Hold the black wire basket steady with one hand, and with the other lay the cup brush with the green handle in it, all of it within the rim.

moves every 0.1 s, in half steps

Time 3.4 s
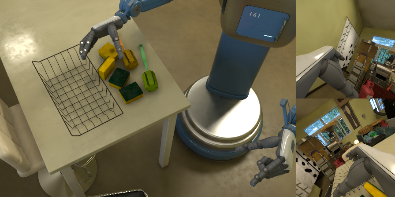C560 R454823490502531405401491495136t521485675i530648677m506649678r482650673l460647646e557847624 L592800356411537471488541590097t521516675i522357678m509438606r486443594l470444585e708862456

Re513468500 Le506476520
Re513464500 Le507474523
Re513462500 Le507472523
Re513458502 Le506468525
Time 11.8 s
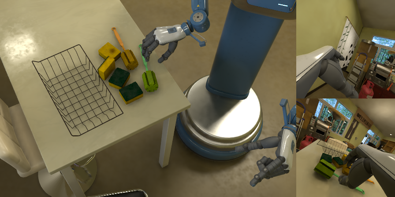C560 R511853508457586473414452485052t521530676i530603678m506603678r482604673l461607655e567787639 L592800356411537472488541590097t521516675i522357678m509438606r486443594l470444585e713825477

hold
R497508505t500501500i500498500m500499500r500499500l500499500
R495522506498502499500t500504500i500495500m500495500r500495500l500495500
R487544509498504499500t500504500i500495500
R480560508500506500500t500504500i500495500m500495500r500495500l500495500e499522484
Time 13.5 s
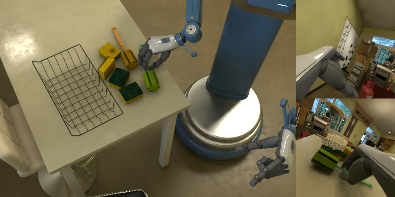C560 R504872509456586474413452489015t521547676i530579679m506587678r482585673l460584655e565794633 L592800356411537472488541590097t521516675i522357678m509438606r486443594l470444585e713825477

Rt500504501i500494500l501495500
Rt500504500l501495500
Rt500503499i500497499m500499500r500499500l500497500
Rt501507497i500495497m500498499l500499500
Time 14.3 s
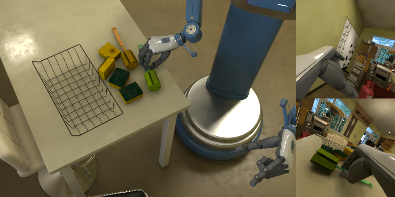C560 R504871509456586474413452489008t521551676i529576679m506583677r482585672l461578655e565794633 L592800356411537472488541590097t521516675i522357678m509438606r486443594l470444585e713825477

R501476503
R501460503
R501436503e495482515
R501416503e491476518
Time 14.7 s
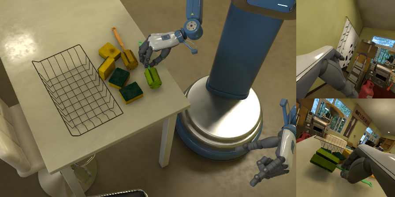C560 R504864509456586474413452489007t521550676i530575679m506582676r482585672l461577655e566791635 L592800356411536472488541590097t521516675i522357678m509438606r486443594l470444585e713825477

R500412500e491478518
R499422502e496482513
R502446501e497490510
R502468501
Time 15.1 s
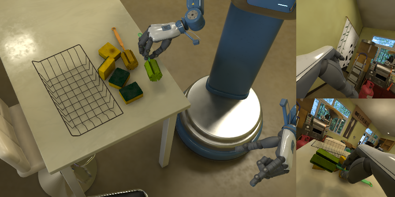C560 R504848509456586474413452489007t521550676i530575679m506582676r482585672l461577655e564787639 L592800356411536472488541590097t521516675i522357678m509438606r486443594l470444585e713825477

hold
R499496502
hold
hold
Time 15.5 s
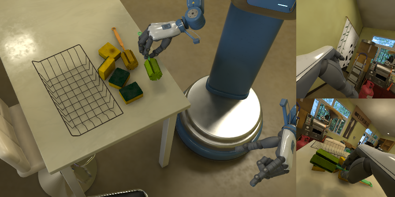C560 R504847509456586474413452489007t521550676i530575679m506582676r482585672l461577655e564787639 L592800356411537472488541590097t521516675i522357678m509438606r486443594l470444585e713825477

R494494499 L494500508t500498500i499500500
R486490493500498500500 L486502515498502499500t500495501i500503500
R469482485500496500500 L468506529495506496500t500492501i500507500
R453478477499494502500e444504491 L454510540493508492500t500491501i500509500
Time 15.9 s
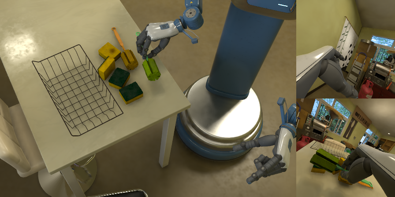C560 R501845507456586474413452488007t521550676i530575679m506582676r482585672l461577655e561787638 L589801359411537473490542590089t522510676i522361678m509438606r486443594l470444585e712826478

R431472469497490501500 L436514554492510489500t500490501i500509500
R416472462498488499500 L423518563490512489500t500490500i500510500
R409476459500488500500e402502477 L416520568490514489500t500489500i500510500
R407480458500490500500e399500474 L414522572491514487500t500489500i500511500
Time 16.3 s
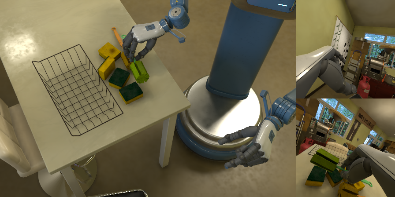C560 R487841500459586470414452483007t521550676i530575679m506582676r482585672l461577655e543787636 L576805369412542476499548588072t522499677i522373678m509438606r486443594l470444585e707827480

R406486455499490502500e401496470 L416520573491514487500t500490500i500510500
R406490455499490502500e406490468 L417520571488514488500t500489500i500511500
R406496455499488502500e410488466 L419520572490514489500t500490500i500511500
R404498454499488502500e413486465 L419522572491516487500t500490500i500511500
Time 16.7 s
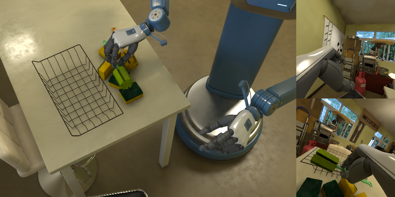C560 R465839489462586467416453475007t521550676i530575679m506582676r482585672l461577655e523785629 L556811385415549481513554583049t522484677i522388678m509438606r486443594l470444585e699828482

R404498454497490501500e416484462 L416520573491516487500t500490500i500505500
R406498455497490501500e421482462 L417520571488514488500t500490500i500505500
R406498455499490502500e423480461 L417520571488514488500t500499499i500505499
R405498457499488502500e427480458 L416522573491514487500t501487498i502520497m500500497r500500497l500500498
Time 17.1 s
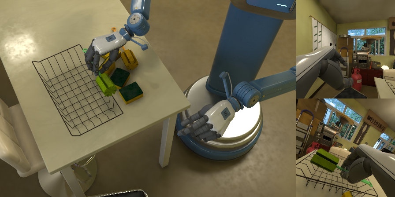C560 R445840479465586463418453469007t521550676i530575679m506582676r482585672l461577655e507781622 L538817400419556485526558577035t522473677i522396678m509438606r486443594l470444585e690829482

R407498458499490502500e430478457 L416518573491516487500t500499500i500501500m500500499r499500500l501500500
R414498461499490502500e437480456 L419522572491516487500t500497500i499500500
R433496468499492502500e453484464 L417522571490514489500t499503501i498491501m500500502r500500501l500500501
R454496480e468490474 L417524571490514489500
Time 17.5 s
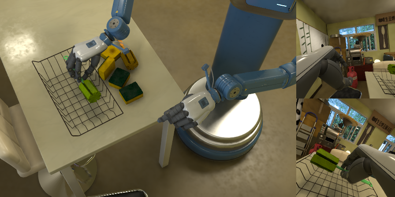C560 R427840470467586461420452463007t521550676i530575679m506582676r482585672l461577655e493776614 L520822414423563489539560569029t522470676i522400678m509438605r486443594l470444584e679828481

R476498491499498502500 L418526574489514486500
R488498497 L419526572489516486500e445484467
L419528572491516487500e448474442
R502498501500500500500 L421532567491514487500e449464422
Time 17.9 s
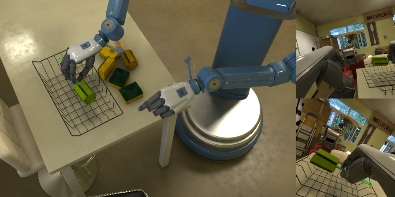C560 R423840468467586460421452462007t521550676i530575679m506582676r482585672l461577655e491775612 L503828429429569492552561560031t521471677i521397678m509438606r486443594l469444584e668825476

L421536567489514486500e443456420
Rt502510497i499491496r500499500 L421540567489514486500e435450418
R503498504 L425546564489514486500e431444422
L432548558490514489500e427440430
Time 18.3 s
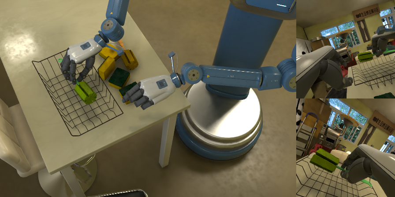C560 R423840468468586460421452462007t522550676i530575678m506582676r482585673l461577655e491775612 L486838443435575492563560550031t521471677i521397678m509438606r486443594l469444584e656817462

L453542542494512490500e440446445
L472534526495510493500e456458459
L487522514e470470470
L497510507499502497500e479478479
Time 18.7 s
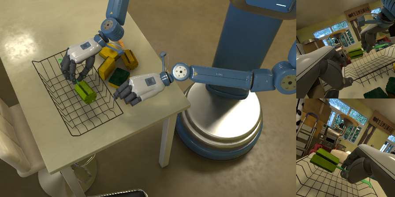C560 R423840468468586460421452462007t522550676i530575678m506582676r482585673l461577655e491775612 L478846449438578493569558543031t521471677i521397678m509438606r486443594l469444584e647809454

L501502503
hold
hold
hold
hold
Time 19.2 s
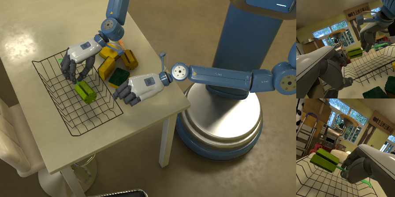C560 R423840468468586460421452462007t522550676i530575678m506582676r482585673l461577655e491775612 L478847450439579493570558543031t521471677i521397678m509438606r486443594l469444584e646807452

hold
R504494500 L506494501
hold
hold
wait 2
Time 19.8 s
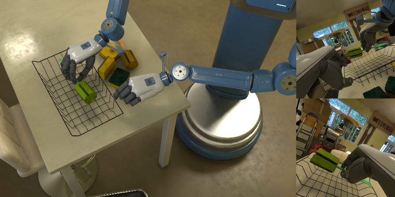C560 R424840468468586460421452462007t522550676i530575678m506582676r482585673l461577655e491775612 L478846449439579493570558543031t521471677i521397678m509438606r486443594l469444584e647807452

Le491486487
Le490478475
Le488474470
L504502502t500496500i500501500e487476476
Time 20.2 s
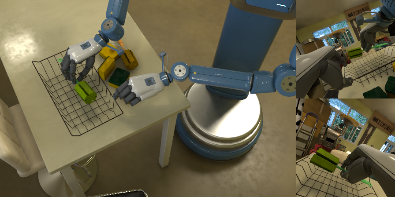C560 R424840468468586460421452462007t522550676i530575678m506582676r482585673l461577655e491775612 L478846449439579493570558543031t521471677i521397678m509438606r486443594l469444584e646805448

L499514502500502500500t500493500i500504500e486486493
L491530500e480500515
L480552499t500495500i500504500e469512541
L473564500t500496500i500504500e461516554
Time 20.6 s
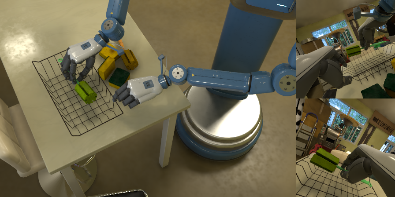C560 R424840468467586460421452462007t522550676i530575678m506582676r482585673l461577655e491775612 L476853449439579493570557542023t522464677i522401678m509438605r486443594l469444584e643804450

L475556501t500496500i500504500e461512550
L482538500t500496500i500505500e466502530
L489516499t500496500i500505500e474492512
Lt500496500i500505500e481488502
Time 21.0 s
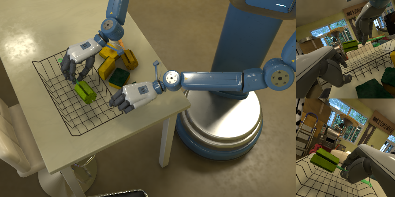C560 R423840468468586460421452462007t522550676i530575678m506582676r482585673l461577655e491775612 L472862449439579494570557542016t522459677i522405678m509438605r486443594l469444584e638805456

L502498501t500496500i500505500
Lt500496500i500505500
Lt500496500i500505500
Lt499496500i500505500
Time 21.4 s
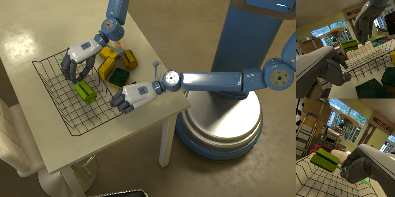C560 R424840468468586460421452462007t522550676i530575678m506582676r482585673l461577655e491775612 L471862449439579493570557542009t522455677i522411678m509438605r486443594l469444584e637805456

Lt499496500i500505500
Lt499496500i500505500
Lt500500499i500506500
Ri499491497r501498499 Lt500501500i500506500
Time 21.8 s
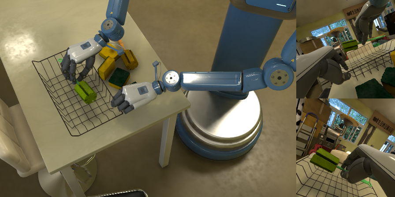C560 R424840468468586460421452462007t522550676i530575678m506582676r482585673l461577655e491775612 L471863449439579493570557542001t521451677i522418678m509438606r486443594l469444584e637805456

Li501506500
Li501506500
Lt501497499i501503499
R504498502 Lt501492498i501507497m500500497r500500498l501500498
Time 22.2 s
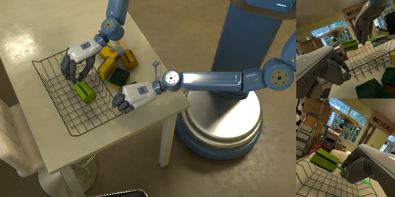C560 R424840468468586460421452462007t522550676i530575678m506582676r483585672l461577655e491775612 L471863449439579493570557542000t521452677i523424679m509438606r486443594l469444584e637804456

R504506502 Lt500496500i500502500m500499500r499500500l501500500
R504520502 Lt500499500i500501500m500500501
R504540500 Lt501496498i501505498m500500499r500500499l500500499
R503560499e518544480 Lt501491497i502510496m500500495r500500496l501500496
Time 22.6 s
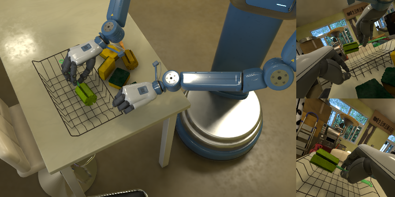C560 R424844468468586460421452462007t522550676i530575678m506582676r483585672l461577655e493778611 L471863449439579493570557542000t521450676i524427678m509438605r485443593l470444584e637804456

R504578497501502503500e526554473 Lt501490497m500500495
R504586500e533560469 Lm500500495r500500496l501499496
R506576501 Lt501490497m500500496r500499496l501499496
R506560501500500500500 Lm500500496r500499496
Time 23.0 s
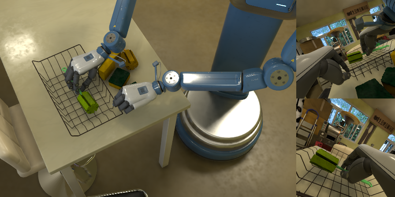C560 R424861467466586461421452462007t522550676i530575678m506582676r483585672l461577655e499789606 L471863449439579493570557542000t522449676i524428677m509438598r486443588l470443579e637805456

R504536502 Lm500500496r500499496l500499497
R504520502 Lm500500496r500499496l500499497
R503510504 Lm500500496r500499496l500499497
Lm500500496r500499497l500499497
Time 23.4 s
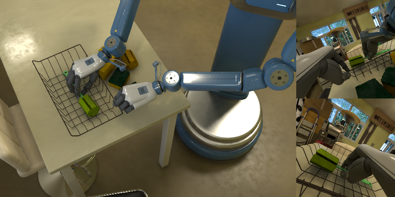C560 R424867468466586461421452462007t522550676i530575678m506582676r483585672l461577655e503794604 L471863449439579493570557542000t522448676i524428677m509438593r486442583l470442575e637805456

R502498501 Lm500499496r499499497
hold
Li501509497m500499498r499498499l500499499
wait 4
L503496504
hold
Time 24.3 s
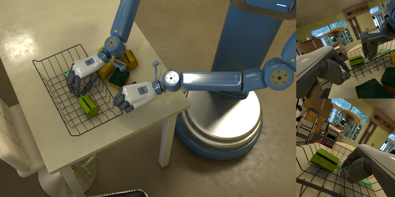C560 R424868467466586461421452462007t522550676i530575678m506582676r483585672l461577655e503794604 L471863449439579493570557542000t521448676i524428678m509436589r485440580l469440572e637805456

Rr500499500
hold
hold
Rt501505499i499496499r500499500
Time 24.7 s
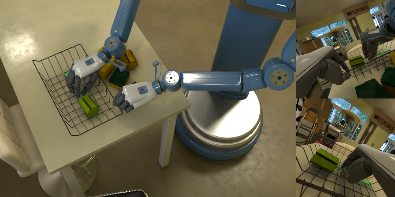C560 R424868467466586461421452462007t522550676i530575678m506582676r483585673l461577655e503794604 L471863449439579493570557542000t521448676i524428678m509436589r485440580l469440572e637805456

R504496502t500499500i500501500r500500499
Rm500501500l500501500
Rt500499500r500501500
R503496504i500501500m500502500r500502500l500502500
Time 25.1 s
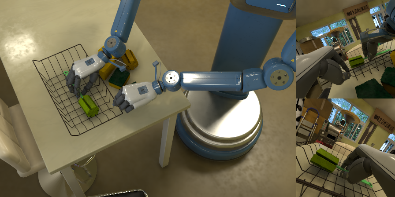C560 R424867468466586461421452462010t522549676i531577679m506583676r483585672l461578655e503794604 L471863449439579493570557542000t521448676i524428678m509436589r485440580l469440572e637805456

Rt500499500i500502500m500502500r500503500l500502500
R504494502t500495499i500506499m500506500r500506500l500506500
R504494502t500491500i500512499m500510501r500509501l501509500
R504494502i500513500l500511500
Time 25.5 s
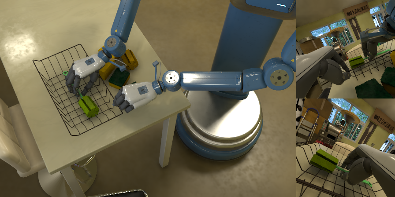C560 R424867468466586461421452462021t522544676i530583678m506589677r483592672l461584655e503794604 L471863449439579493570557542000t521448676i524428678m509436589r485440580l469440572e637805456

Rt500496501r499503500l500510500
R506486505t500500501i499504500m500500501r499499500l500508500
R510474511t500501500r500498500l500505500e488482512
R516452519r500498500e482466524
